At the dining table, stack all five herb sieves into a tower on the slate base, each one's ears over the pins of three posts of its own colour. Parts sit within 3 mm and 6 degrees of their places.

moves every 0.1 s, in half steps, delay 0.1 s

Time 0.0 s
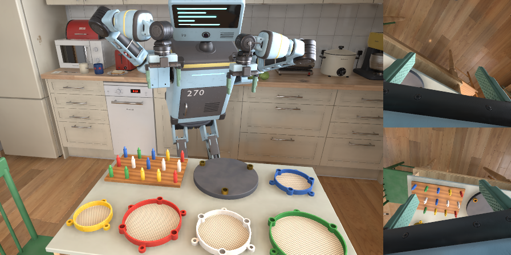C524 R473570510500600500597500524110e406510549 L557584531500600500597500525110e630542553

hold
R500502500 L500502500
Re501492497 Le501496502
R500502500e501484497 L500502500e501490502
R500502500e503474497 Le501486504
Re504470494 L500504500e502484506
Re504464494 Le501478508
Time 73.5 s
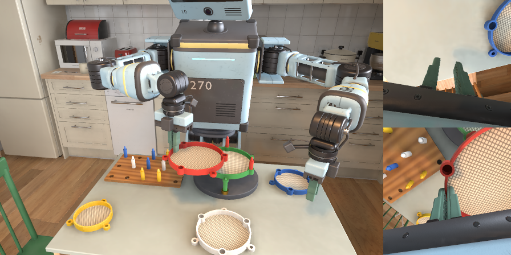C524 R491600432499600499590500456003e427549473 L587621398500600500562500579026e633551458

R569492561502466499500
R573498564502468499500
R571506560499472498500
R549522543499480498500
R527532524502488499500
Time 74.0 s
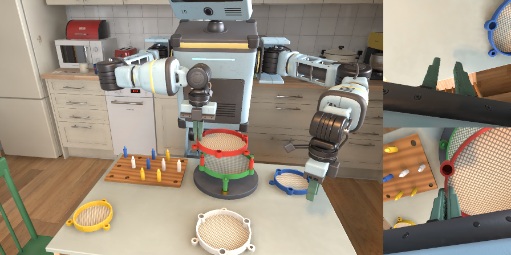C524 R510600448500600499599500485003e437550468 L587621398500600500561500579026e633551458

R510522509502494499500
R503506501
hold
hold
R500506500499500498500
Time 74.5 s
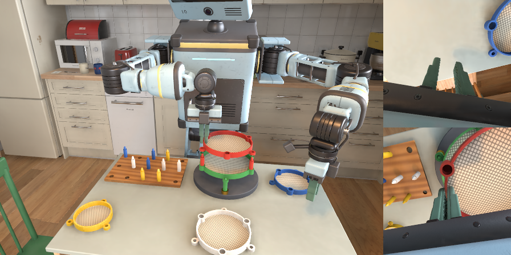C524 R512604450500600500599500489003e438552468 L587621398500600500562500579026e633551458

R500512500
R500514500
R500514500
R500514500
R500514500
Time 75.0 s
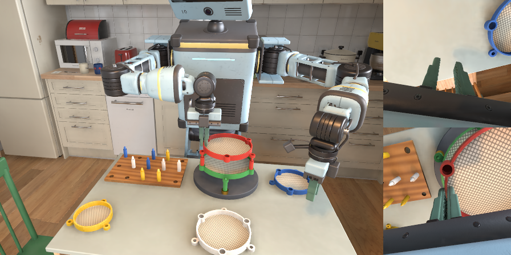C524 R512607450500600499599500489003e437554468 L587621398500600500561500579026e633551458

R501514497
R501512497
R500506500
hold
hold
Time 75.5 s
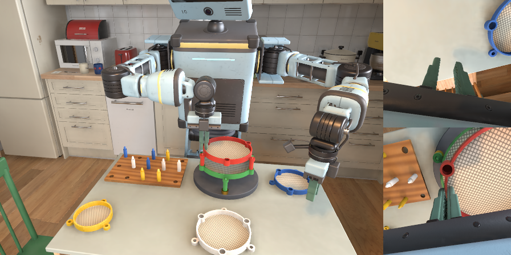C524 R512610450500600499599500489003e437555468 L587621398500600500561500579026e633551458

hold
R500500500500500500523
hold
hold
hold
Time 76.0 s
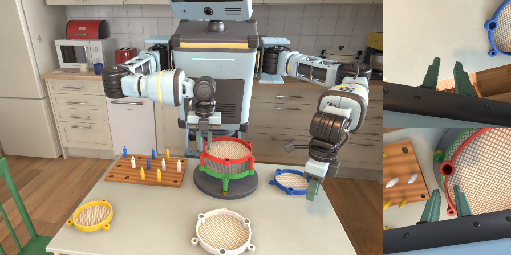C524 R512610450500600499599500489026e437555468 L587621398500600500561500579026e633551458

hold
hold
R500476500500500500504
R496454501
R478452504
R454470510502502499500
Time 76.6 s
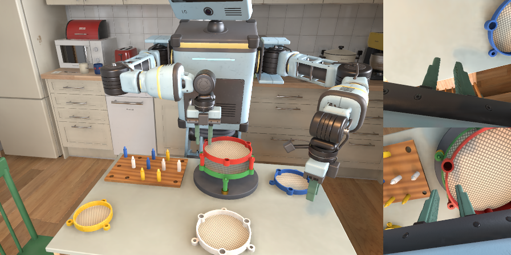C524 R510602450500600499599500489030e435551469 L587621398500600500561500579026e633551458

R431508515
R418544520500502500500
R423572518501502502500e431530538
R437580514
R463576510502502499500
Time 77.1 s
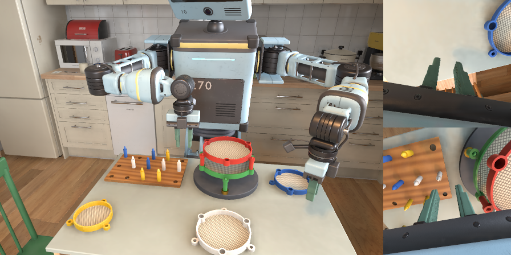C524 R491614455500600500599500487030e418557478 L587621398500600500562500579026e633551458

R485560506
R496534501
hold
hold
hold
R502514499499500503500
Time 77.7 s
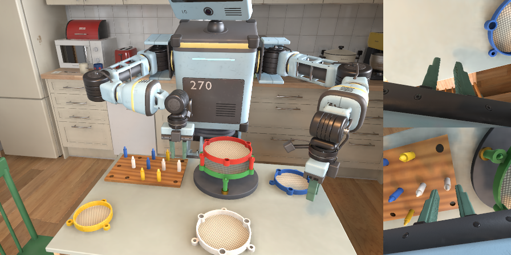C524 R490623455501600500599499486030e416561480 L587621398500600500561500579026e633551458

R502530499
R502540499
R500542500
R500538500
R500528500
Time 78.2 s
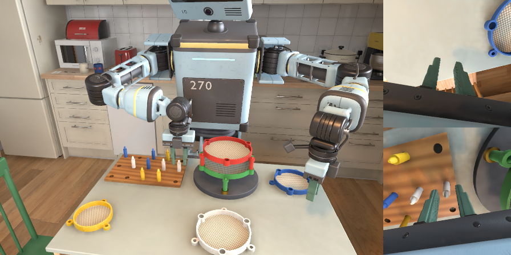C524 R490632455500600500599500486030e418566480 L587621398500600500562500579026e633551458

R500514500
hold
hold
hold
R500500500500500500470
hold
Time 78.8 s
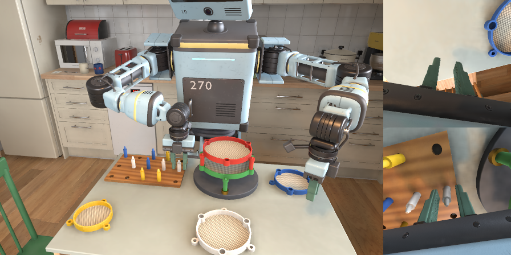C524 R490634455500600500599500486026e418567480 L587621398500600500561500579026e633551458

hold
hold
hold
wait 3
R500478500
R500450500
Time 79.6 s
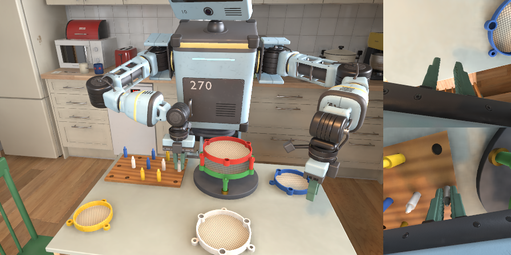C524 R490633455500600500599500486012e418567480 L587621398500600500561500579026e633551458

R504422499
R510406498
R522398500
R532402500e525444477
R552414501
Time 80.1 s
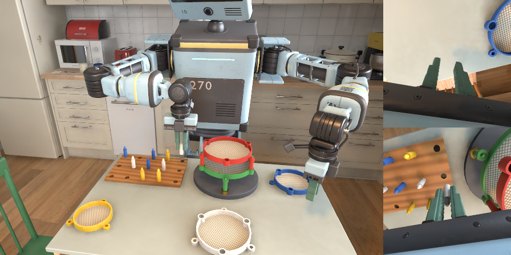C524 R494608455500600500599500486012e420554476 L587621398500600500561500579026e633551458

R571428500
R590454499
R601474499
R606488501
R608490500
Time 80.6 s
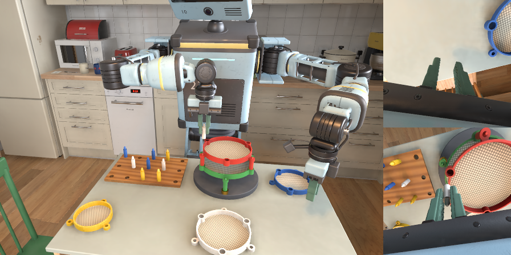C524 R518596455499600500599501486012e443547466 L587621398500600500561500579026e633551458

R606492501
R606494501
R604496502
R598502502
R571512500
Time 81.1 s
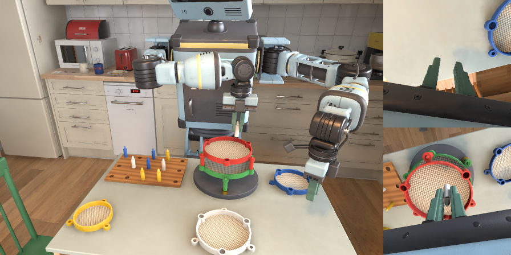C524 R547595455499600500599501486012e471546464 L587621398500600500561500579026e633551458

R540520499
R517516500
R504506500499500498500
hold
hold
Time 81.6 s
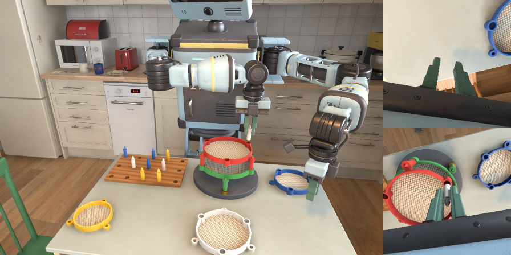C524 R552598455500600500599500486012e476547464 L587621398500600500562500579026e633551458

R498508501
R498514501
R498516501
R500514500
R501516502
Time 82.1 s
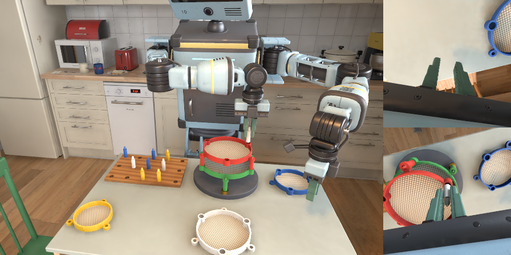C524 R552601455500600500599500486012e475549464 L587621398500600500561500579026e633551458

R501516502
R500516500
R500514500
R500508500
hold
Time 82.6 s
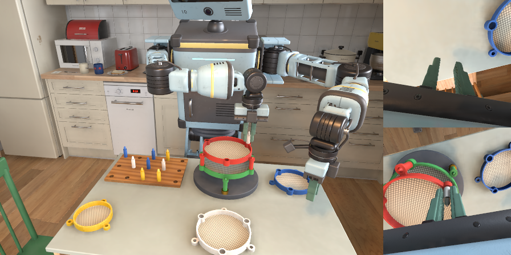C524 R552605455500600500599500486012e476551464 L587621398500600500561500579026e633551458

hold
R500500500500500500518
hold
hold
hold
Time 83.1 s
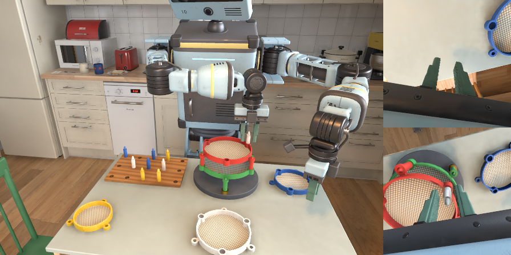C524 R552605455500600500599500486030e476551464 L587621398500600500561500579026e633551458

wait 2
R500476500
R500450500
R497422499
R494406500
R487396499
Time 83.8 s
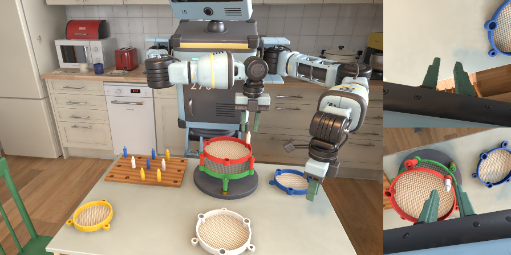C524 R552589455500600500599500486030e475543464 L587621398500600500562500579026e633551458

R478400498e485430506
R461416499e466428507
R444442501e448452504
R427490501
R416532501
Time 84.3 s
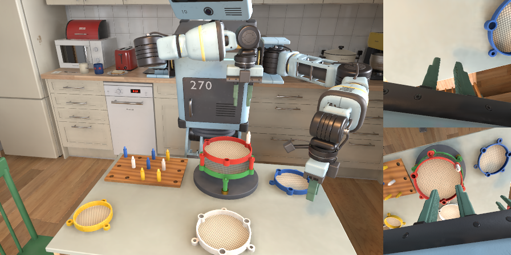C524 R539572455500600500599500486030e464530465 L587621398500600500562499579026e633551458

R412554501
R413562503
R413564503
R415564502
R415564502
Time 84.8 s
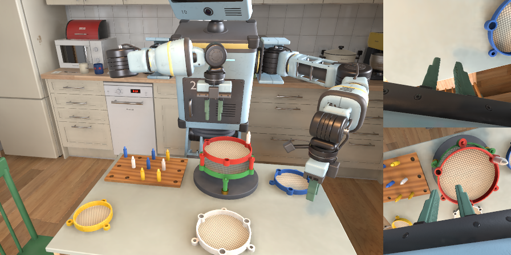C524 R516588456500600500599500486030e439541468 L587621398500600500561500579026e633551458

R415562502
R415562502
R415564502
R415564502
R415562502
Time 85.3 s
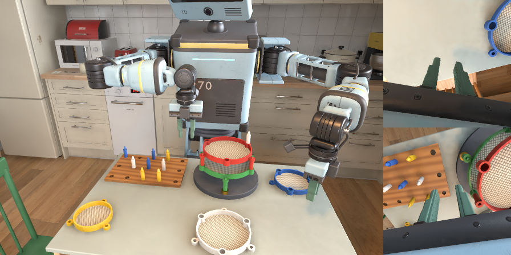C524 R492605457500600500599500486030e418551478 L587621398500600500561500579026e633551458

R416564501
R423566501
R445560503
R468548502
R488526498
